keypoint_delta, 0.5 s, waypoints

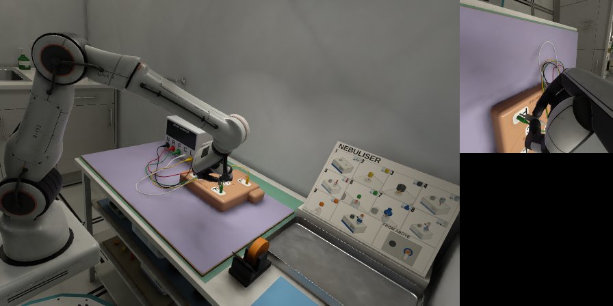R 41 472 843, 46 72 51, -88 32 34, 0, tips 25 50 155, 27 76 157, 9 63 92, -15 60 82, -31 59 75. Base. Camera 1424, 7 39 92, 99 -16 0

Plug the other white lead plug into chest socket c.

R485521602556436499559429521t500504499i500496498m500500500r500500500l501500500 B500500500
